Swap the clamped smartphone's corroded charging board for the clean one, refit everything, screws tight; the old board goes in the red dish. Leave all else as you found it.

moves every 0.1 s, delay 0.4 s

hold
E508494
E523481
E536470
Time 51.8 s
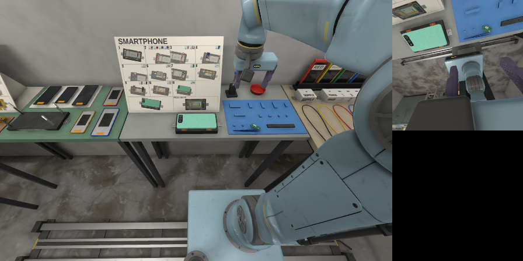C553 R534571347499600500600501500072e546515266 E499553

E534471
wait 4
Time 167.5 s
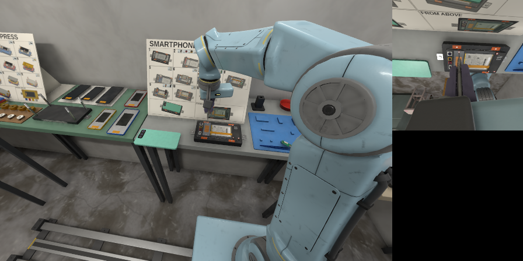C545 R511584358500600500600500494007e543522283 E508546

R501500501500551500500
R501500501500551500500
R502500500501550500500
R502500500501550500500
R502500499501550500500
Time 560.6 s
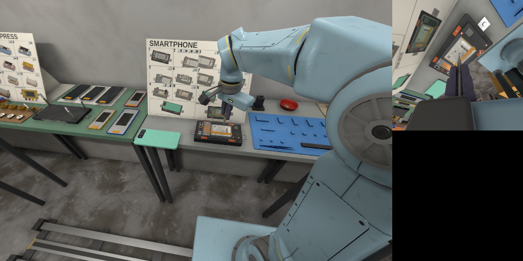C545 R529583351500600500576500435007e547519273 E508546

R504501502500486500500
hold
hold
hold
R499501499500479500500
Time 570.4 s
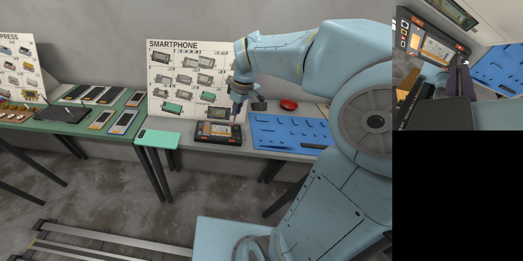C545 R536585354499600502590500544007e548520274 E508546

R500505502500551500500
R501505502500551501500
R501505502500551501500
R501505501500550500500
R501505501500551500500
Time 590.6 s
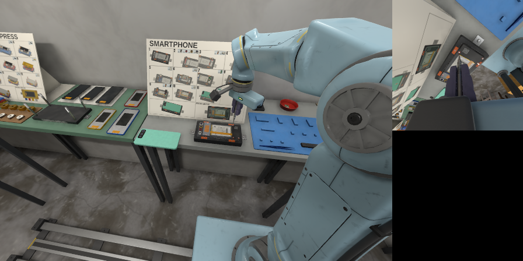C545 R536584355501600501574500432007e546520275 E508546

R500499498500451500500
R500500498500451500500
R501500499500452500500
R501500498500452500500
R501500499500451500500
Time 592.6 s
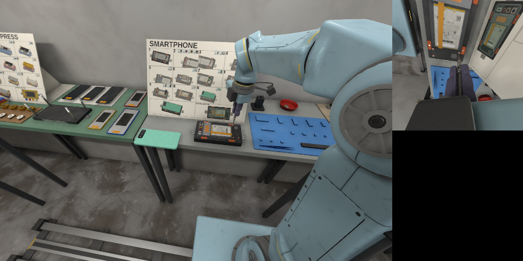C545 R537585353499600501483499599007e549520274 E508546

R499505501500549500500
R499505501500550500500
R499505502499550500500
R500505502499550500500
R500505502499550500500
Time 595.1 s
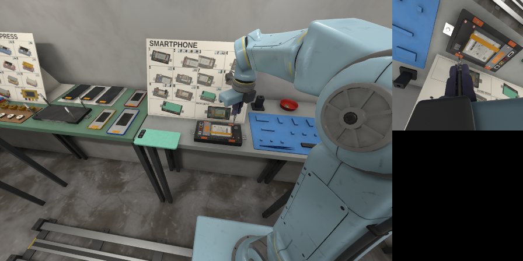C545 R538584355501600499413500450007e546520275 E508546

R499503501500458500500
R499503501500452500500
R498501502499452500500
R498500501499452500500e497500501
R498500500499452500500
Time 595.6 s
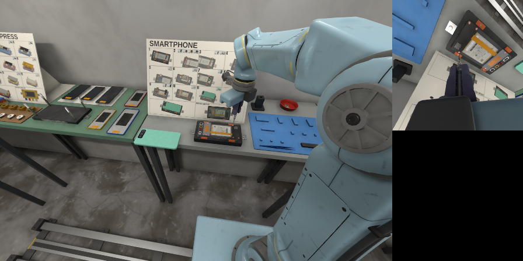C545 R537584355501600500433500426007e546520275 E508546

R498500500499452500500
R499500500500451500500
R499500499500451500500
R499499498500451500500
R499500500499451500500
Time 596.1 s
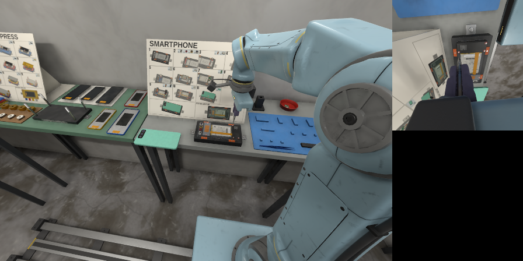C545 R536584355501600500510500400007e545520275 E508546

R499500499499451500500
R499500499500451500500
R499500498500451500500
R500500498500451500500
R500500499500451500500
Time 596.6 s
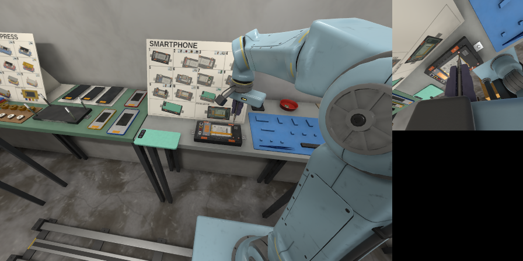C545 R536584355501600500590500457007e546520275 E508546

R501500498500451500500
R501500499499451500500
R501500499499452500500
R500500499500452500500
R502500499500451500500
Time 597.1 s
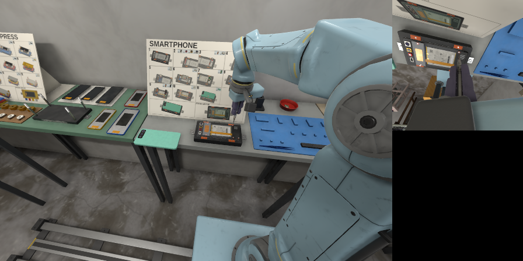C545 R536584354500600501592500539007e547520274 E508546

R503500499500451501500
R502500500500451501500
R501499500500450500500
R501500500500453500500
R501502501499470500500
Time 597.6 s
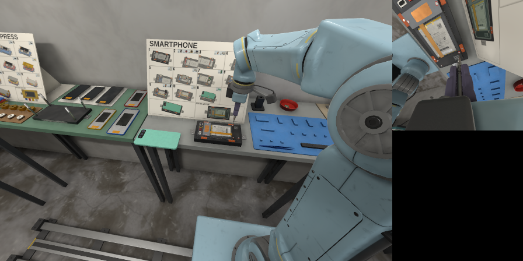C545 R537584353499600500515500599007e548520274 E508546

R500503500500494500500
R500504500500509500500
R500504499500516500500
R500505500499528500500
R499505500500541500500
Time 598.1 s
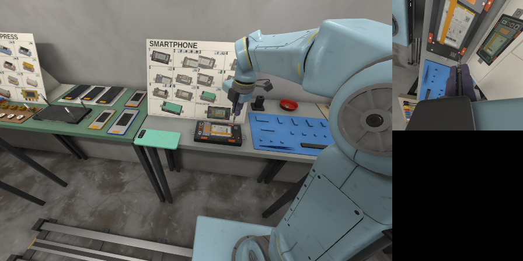C545 R537585354499600500453500588007e549520274 E508546

R498505500500547499500
R498505500500549499500
R499505501499549500500
R499505501499550500500
R499505501499551500500
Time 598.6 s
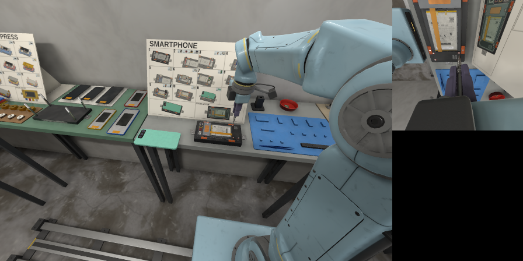C545 R536585353499600501512499599007e548520274 E508546

R499505501500550500500
R499505501500550500500
R499505502499549500500
R499505502499550500500
R500505502499550500500
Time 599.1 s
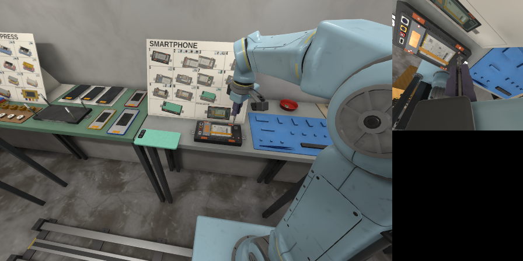C545 R536585354499600502587500549007e548520274 E508546

R500505502500550500500
R500505502500550500500
R500505501500550500500
R501505501500550501500
R501505501500550501500
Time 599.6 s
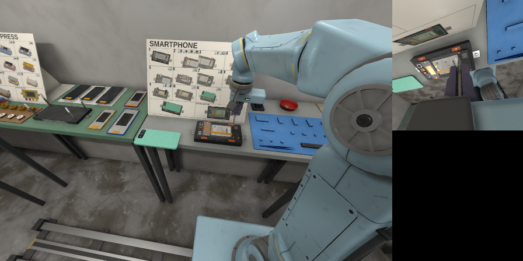C545 R536585355501600501592500460007e547520275 E508546

R501505501500550500500
R501505501500549500500
R502505500500549501500
R502505500501549501500
R501505499501550500500
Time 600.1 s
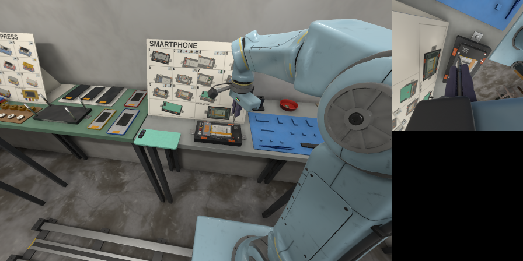C545 R536585355501600501531500405007e546520275 E508546

R501502500500535500500
R501497500500515500500
R500495500
R500496500
hold
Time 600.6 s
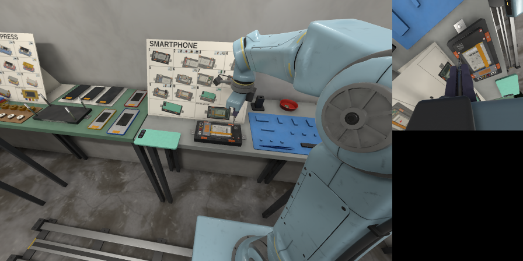C545 R537585355501600500443500418007e546520276 E508546

hold
R499501500500480500500
R498503501499459500500
R498502501499451500500
R498501501499451500500
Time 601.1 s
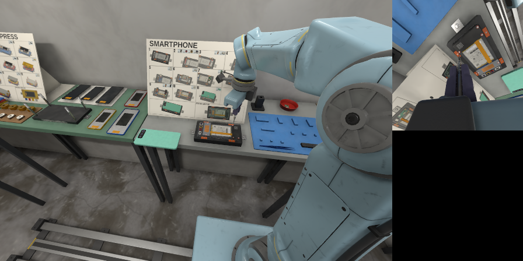C545 R537583355501600500440500420007e546520275 E508546

R498500499500452500500
R498500499500451500500
R499500499499451500500
R499500500499452500500
R499500499500451500500
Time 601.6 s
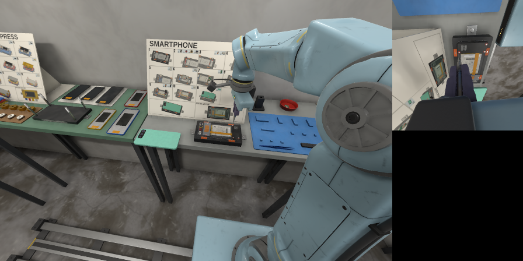C545 R536584355501600500522500403007e546520275 E508546

R499500498500451500500
R499500498500452500500
R500500499499451500500
R500500499499453500500
R500502500500471500500
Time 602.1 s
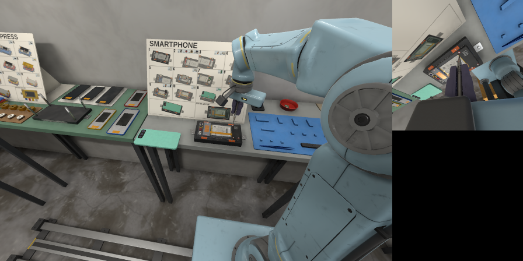C545 R536584355500600501592500460007e547520275 E508546

R500504499501496500500
R500504500501511500500
R500505500500517500500
R500505501499529500500e495501503
R500505502499542500500
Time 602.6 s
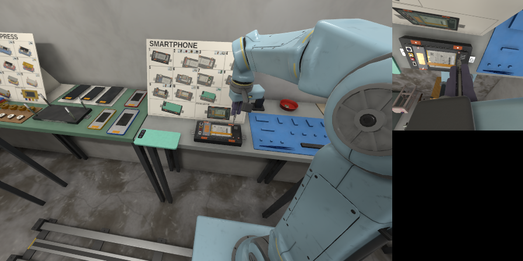C545 R536585354500600501598500518007e548520274 E508546

R500505502500548500500
R501505502500550501500
R501505502500551501500
R501505501500551500500
R501505501500551500500
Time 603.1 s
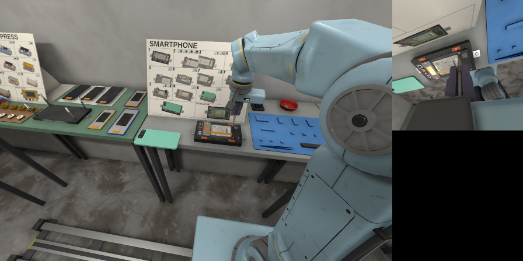C545 R536585355501600501591500458007e546520275 E508546

R501505501500551500500
R501505501500550500500
R501505500501550500500
R502505500501551501500
R502505499501550501500
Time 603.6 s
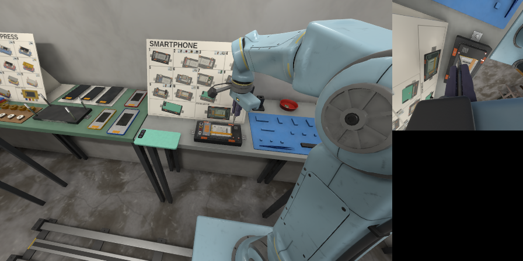C545 R536585355501600500528500404007e546520275 E508546

R501501500500535501500
R500497500500514500500
R500495500
hold
hold
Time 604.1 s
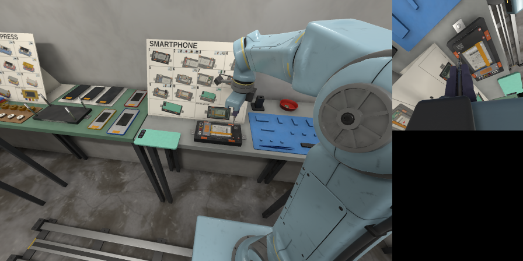C545 R537585355501600500443500418007e545520275 E508546

R499499500500479500500
R499497499500459500500
R498498495499451500500
R496499488499448500500
R495500482499447500500
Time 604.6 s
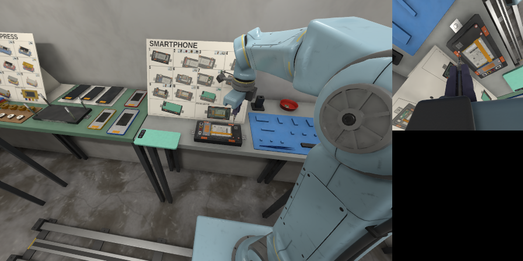C545 R537583355501600500448500414007e545520275 E508546

R496499478500448500500
R496500477500447500500
R496500477499447500500
R496501482499448499500
R498501486500449500500
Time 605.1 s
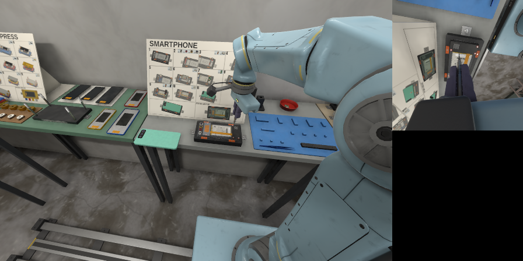C545 R535583348501600501542500409007e548519268 E508546

R498501492500465500500
R499500497500486500500
hold
hold
R500501500499480500500
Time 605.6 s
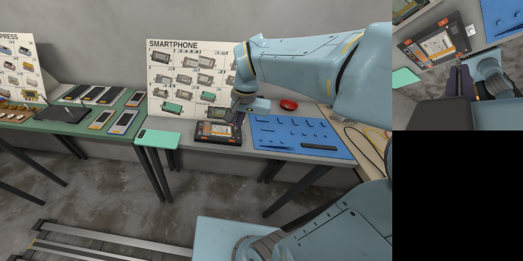C545 R534583339500600501597500476007e550518260 E508546

R500502499499459500500
R500502499500453500500
R500501498500453500500
R500500498500452500500
R501500498500452500500
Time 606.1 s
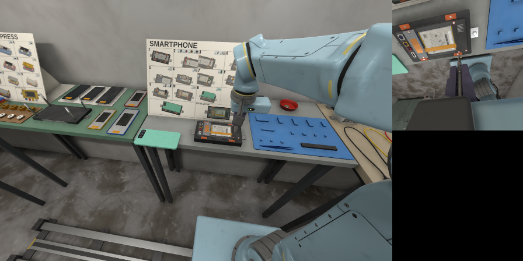C545 R534583339500600500600500500007e550518260 E508546

R502500499500453500500
R502501499500452500500
R501502499500465500500
R500504500500485500500
hold
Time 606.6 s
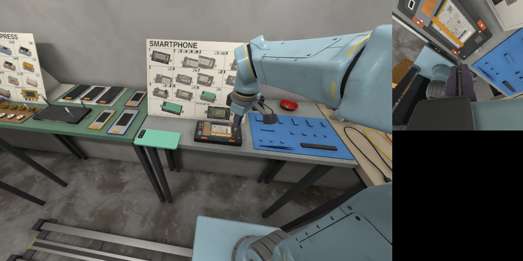C545 R534584338500600501562500579007e551518259 E508546

R500502500
R500502500500500500500
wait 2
R500502501499505500500
R500502501499510500500
R500503501500515500500
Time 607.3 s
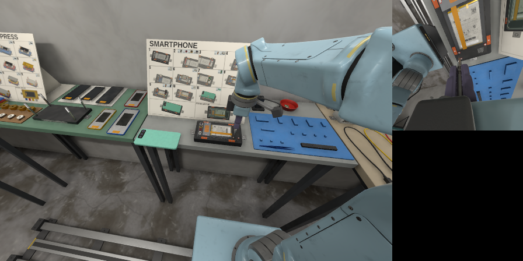C545 R534585337499600501525499597007e551518259 E508546

R500505500501520500500
R499505501500532500500
R499505501500543500500
R499505502500548500500
R499505502500549500500
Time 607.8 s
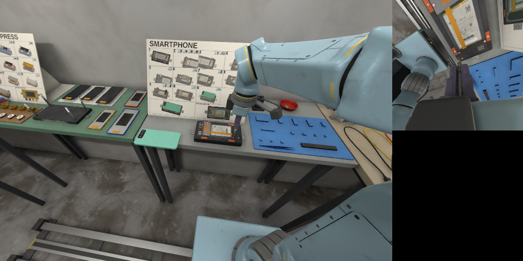C545 R534585338499600501541500591007e550518260 E508546

R500505502499549500500
R500505502500549500500
R500505502500550500500
R500505502500550499500
R501505502500550500500
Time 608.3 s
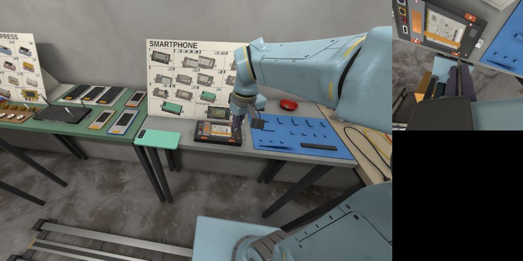C545 R533585338500600501594500533007e550518260 E508546

R501505502500550500500
R501505502500549500500
R502505501500549500500
R502505501500549500500
R502505501500550500500
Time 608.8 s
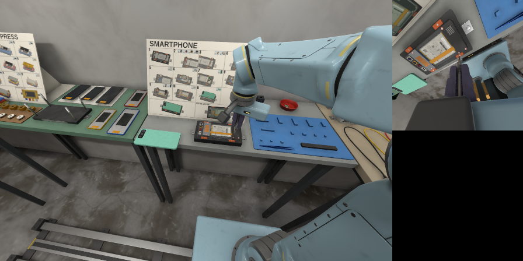C545 R534585339500600501583501444007e550518260 E508546

R502505501500549500500
R502505500500549500500
R502505500500549500500
R502505499501550500500
R502505499500549500500
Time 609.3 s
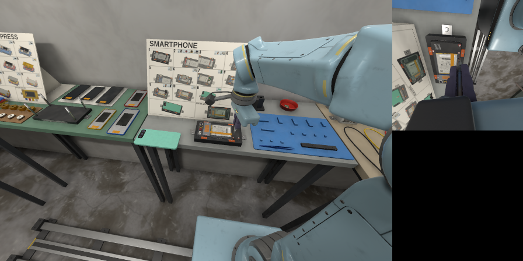C545 R534585340501600500496500400007e550518261 E508546

R502504499500550500500
R501503499500550499500
R499502499500540499500
R497501498500520500500
R496500498500506500500
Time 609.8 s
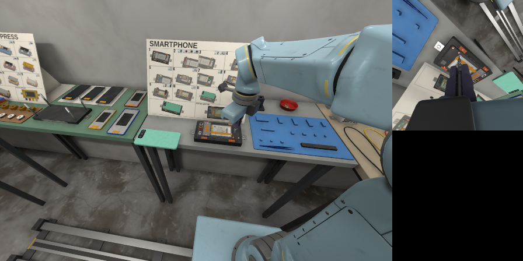C545 R535585339500600499418499443007e550518261 E508546

hold
R499500500
hold
hold
R502498501500480500500
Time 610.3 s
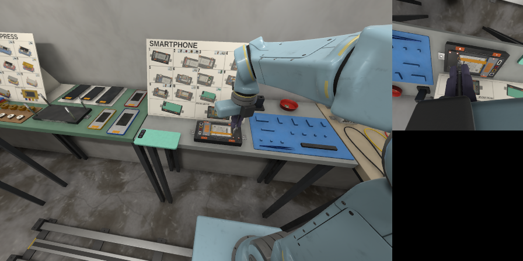C545 R534585338500600499403500476007e550518261 E508546

R503497502500459500500
R503498502500452500500
R501499502500452500500
R499500502499450500500
R498500501499450500500
R498500501499450500500
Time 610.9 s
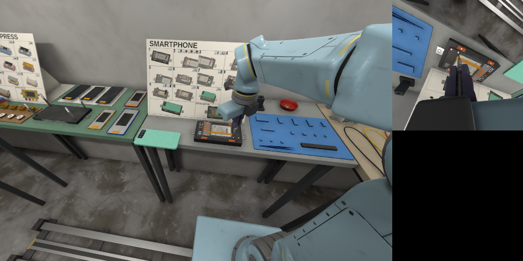C545 R535584339501600500425500434007e550518261 E508546

R499500500500450500500
R499500500500450500500
R499500499500450500500
R499500500499451500500
R499500499499450500500
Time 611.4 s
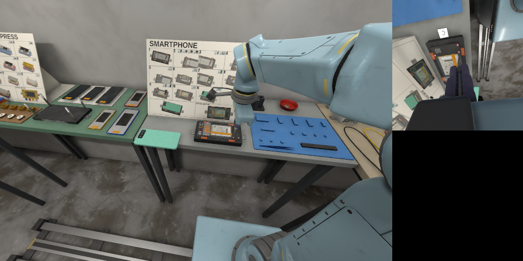C545 R534584339501600500510500400007e550518261 E508546

R499500498500451500500
R499500498500452500500
R499500499500453500500
R499500499500452500500
R500500498500452500500
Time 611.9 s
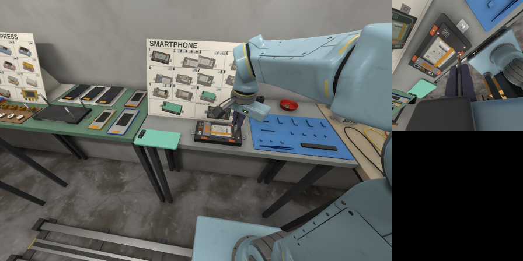C545 R534584339500600500581500442007e550518261 E508546

R501501498500453500500
R500501498500460500500
R500503499500482500500
R500504501500503500500
R500504501500514500500
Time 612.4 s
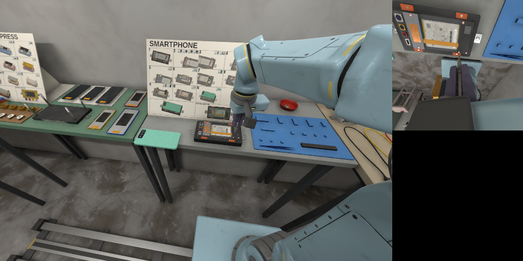C545 R534584338500600501593500537007e550518259 E508546

R500505501500521500500
R500505502500534500500
R500505502500545500500
R499505502500549499500
R501505502500549500500
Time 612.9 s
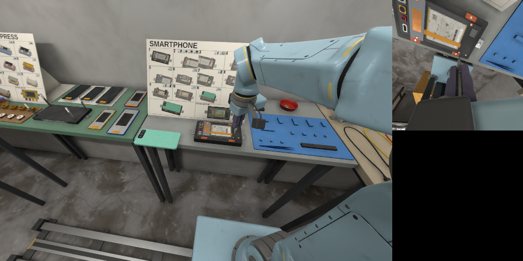C545 R534585338500600501592500539007e550518259 E508546

R501505502500549500500
R501505502500549500500
R501505502500549500500
R502505502500549500500
R502505501501549500500
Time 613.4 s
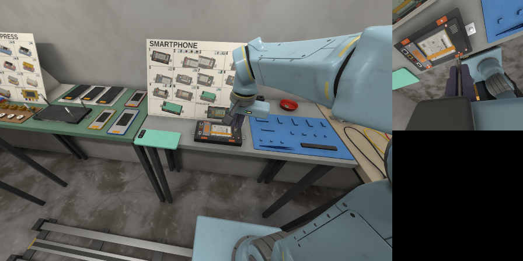C545 R533585339500600501586500450007e550518260 E508546

R502505501501550500500
R502505501500549500500
R502505500500550500500
R502505499501550500500
R502505500500549500500
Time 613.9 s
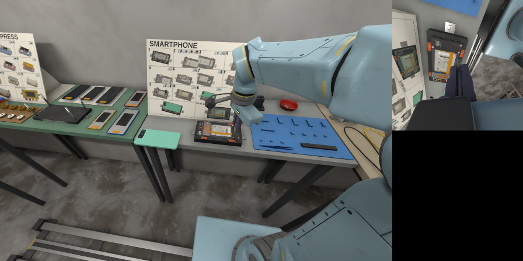C545 R534585339501600501512501401007e549518261 E508546

R502505499500549500500
R502504499500550500500
R502502499500549500500
R500501499500536500500
R496500498501518499500
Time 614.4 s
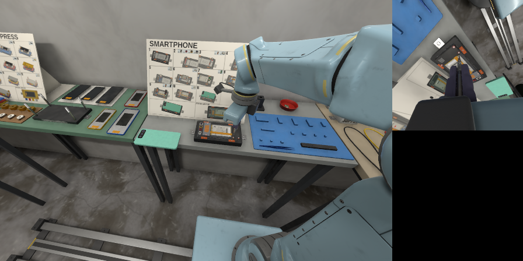C545 R535585339500600500428500431007e549518261 E508546

R495499499
hold
R500500500500500501500
hold
hold
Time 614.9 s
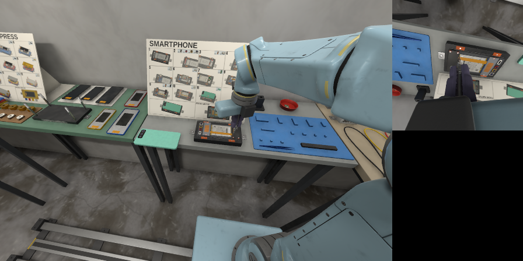C545 R534585338500600500403500476007e550518260 E508546

R502499500500488500500
R503498501499468499500
R503498502499456499500
R501499502499452500500
R500500501500452500500
